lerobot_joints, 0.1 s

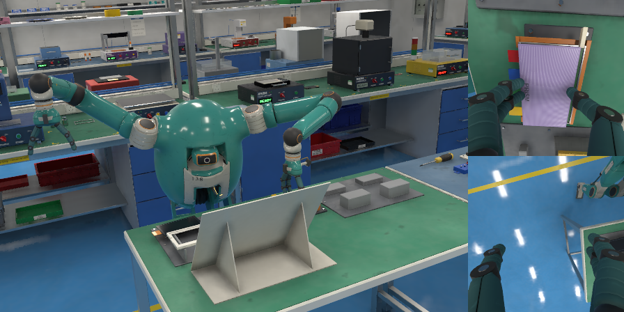R joints 89 146 -56 98 -57 106 77, 222 -575 323, 1 0 -100, 0 100 0, 126, tips 0 -75 146, 12 74 147, -12 74 147. L joints 102 95 -82 132 -85 76 70, 379 286 62, -1 0 -100, 99 17 -1, 66, tips 0 42 146, 12 -42 147, -12 -42 147. Torso joints 404. Base. Camera 1967 -358 824, -91 24 -33, 27 96 -5
{"right_j1.pos": 89.0, "right_j2.pos": 146.1, "right_j3.pos": -56.0, "right_j4.pos": 98.4, "right_j5.pos": -56.9, "right_j6.pos": 105.5, "right_j7.pos": 76.6, "right_grip.pos": 100, "right_thumb_x.pos": 0.0, "right_thumb_y.pos": -74.9, "right_thumb_z.pos": 145.6, "right_index_x.pos": 11.5, "right_index_y.pos": 73.7, "right_index_z.pos": 146.7, "right_middle_x.pos": -11.5, "right_middle_y.pos": 73.7, "right_middle_z.pos": 146.7, "left_j1.pos": 102.3, "left_j2.pos": 94.6, "left_j3.pos": -81.9, "left_j4.pos": 132.1, "left_j5.pos": -84.8, "left_j6.pos": 76.4, "left_j7.pos": 69.8, "left_grip.pos": 53, "left_thumb_x.pos": 0.0, "left_thumb_y.pos": 41.5, "left_thumb_z.pos": 145.7, "left_index_x.pos": 11.5, "left_index_y.pos": -41.8, "left_index_z.pos": 146.9, "left_middle_x.pos": -11.5, "left_middle_y.pos": -41.8, "left_middle_z.pos": 146.8, "t1.pos": 404.2, "forward.pos": 0.0, "left.pos": 0.0, "turn_left.pos": 0.0}

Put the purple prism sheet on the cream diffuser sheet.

{"right_j1.pos": 89.0, "right_j2.pos": 146.1, "right_j3.pos": -56.0, "right_j4.pos": 98.4, "right_j5.pos": -56.9, "right_j6.pos": 105.5, "right_j7.pos": 76.6, "right_grip.pos": 100, "right_thumb_x.pos": 0.0, "right_thumb_y.pos": -74.9, "right_thumb_z.pos": 145.6, "right_index_x.pos": 11.5, "right_index_y.pos": 73.6, "right_index_z.pos": 146.8, "right_middle_x.pos": -11.5, "right_middle_y.pos": 73.6, "right_middle_z.pos": 146.8, "left_j1.pos": 101.9, "left_j2.pos": 94.5, "left_j3.pos": -82.1, "left_j4.pos": 132.1, "left_j5.pos": -85.3, "left_j6.pos": 76.1, "left_j7.pos": 69.9, "left_grip.pos": 41, "left_thumb_x.pos": 0.0, "left_thumb_y.pos": 35.5, "left_thumb_z.pos": 145.2, "left_index_x.pos": 11.5, "left_index_y.pos": -37.1, "left_index_z.pos": 146.7, "left_middle_x.pos": -11.5, "left_middle_y.pos": -37.5, "left_middle_z.pos": 146.6, "t1.pos": 404.2, "forward.pos": -0.1, "left.pos": 0.1, "turn_left.pos": 0.0}
